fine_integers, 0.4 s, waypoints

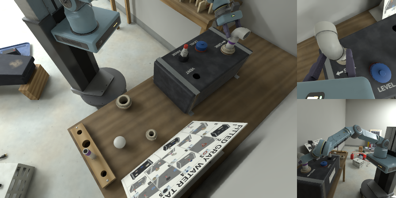R 837 60 262, 58 -58 -57, -71 -71 0, 54. Camera 732 -648 729, -20 47 -86, 93 37 -1
83696,6032,26156,23153,-9548,12094,5390

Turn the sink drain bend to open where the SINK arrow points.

84610,5864,25590,23197,-9552,12106,1391
